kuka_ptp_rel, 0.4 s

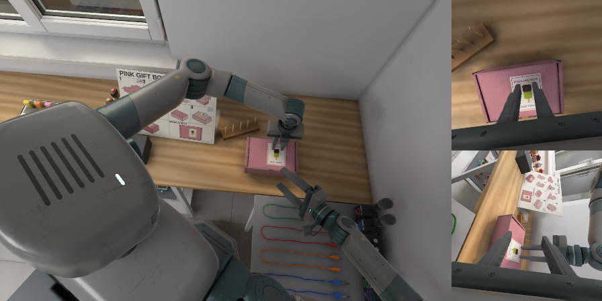R joints 43 67 -86 116 -14 15 -11, 473 -159 176, 30 89 -33, 38 21 90, 70. L joints 74 2 -99 71 78 -76 100, 619 -74 99, 0 0 -100, 48 -88 0, 26. Torso joints 857. Base. Camera 107 -161 1056, 35 24 -90, 57 -82 0

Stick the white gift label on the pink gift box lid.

R: PTP_REL {A1 0.00, A2 -0.12, A3 0.01, A4 -0.13, A5 -0.16, A6 0.00, A7 0.18}
L: PTP_REL {A1 -1.82, A2 -0.62, A3 -0.51, A4 -0.63, A5 -1.53, A6 0.96, A7 0.53}
